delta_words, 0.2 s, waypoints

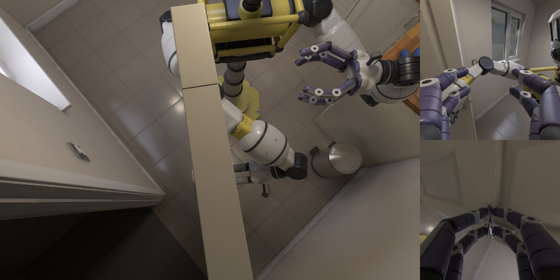R 71 1207 114, -82 57 -7, -56 -82 -11, 10, tips 29 -17 234, 29 18 234, -29 17 234, -29 -18 234. L 328 795 429, -100 7 0, 1 4 100, 114, tips 29 70 235, 29 -70 235, -29 -70 235, -29 70 235. Camera 2232, -1 97 24, 100 1 0

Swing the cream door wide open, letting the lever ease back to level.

R near 1 tipleft 1 open 1t500498500i500502500m500502500r500498500 L right 0 close 17t500493500i500507500m500507500r500493500
